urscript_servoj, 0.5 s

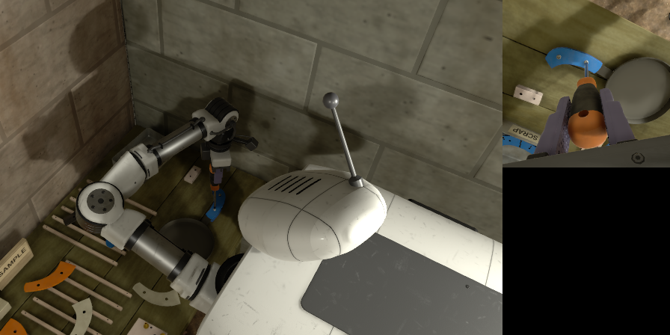R joints -10 109 79 115 -111 -92 -147, 509 -329 186, 1 0 -100, -64 77 -1, 30. Torso joints 584. Base. Camera 83 434 1237, 26 -60 -76, -87 -49 9
servoj([-0.1697, 1.8951, 1.3785, 1.9999, -1.9319, -1.6100, -2.5593])
rq_move(184)
set_torso([0.584])
set_base([0.000, 0.000, 0.0000])

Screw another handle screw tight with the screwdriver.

servoj([-0.1417, 1.7852, 1.3234, 1.9964, -1.8628, -1.7050, -1.7413])
rq_move(206)
set_torso([0.582])
